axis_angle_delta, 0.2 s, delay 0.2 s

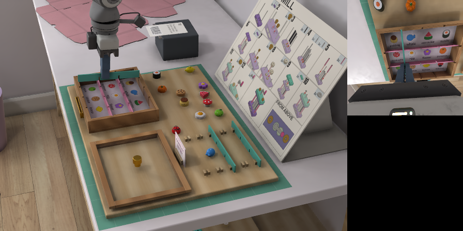R 516 185 78, -9 0 -100, -4 -100 0, 2. Base. Camera 281 -1076 795, 26 79 -56, 95 -32 -1

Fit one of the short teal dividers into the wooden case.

position: 0.0 0.0 -0.7; rotation: -0.34 -0.94 -0.02 0.7; gripper: 0.3
base: 0.0 0.0 0.0
